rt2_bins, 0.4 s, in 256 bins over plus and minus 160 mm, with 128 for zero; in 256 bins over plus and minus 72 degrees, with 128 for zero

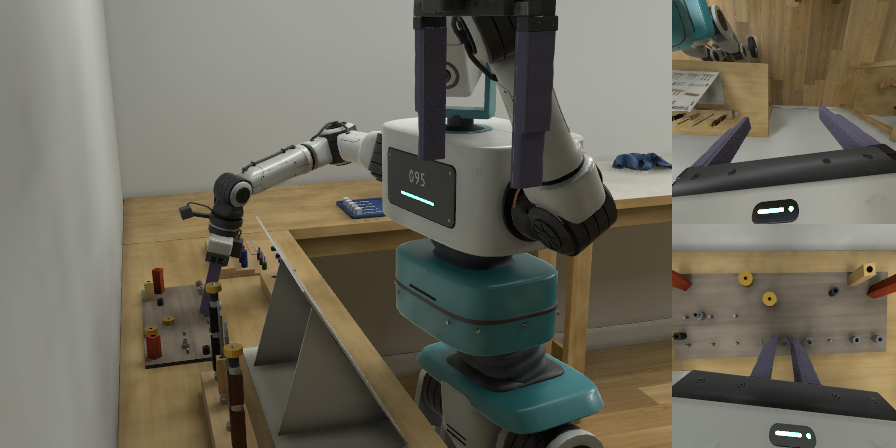R 368 -496 32, 25 -10 -96, -35 -94 0, 26. L 383 485 508, 0 0 -100, 0 100 0, 128. Base. Camera 770 1033 635, -41 -87 -27, -90 43 -2

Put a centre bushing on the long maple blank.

0 128 128 128 128 128 128 254 128 128 128 128 128 128 0 128 128 128
